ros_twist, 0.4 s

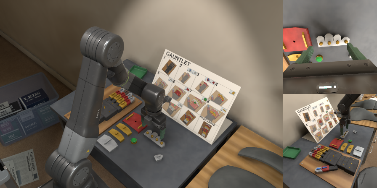R 482 11 53, 0 0 -100, 6 -100 0, 98. Base. Camera -113 -556 1057, 49 53 -69, 73 -68 0

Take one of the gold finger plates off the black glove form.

twist: {linear: {x: 0.024, y: 0.208, z: 0.076}, angular: {x: 0.01, y: 0.01, z: 0.00}}
gripper: {position: 0.028}
cmd_vel: {linear: {x: 0.000, y: 0.000}, angular: {z: 0.000}}
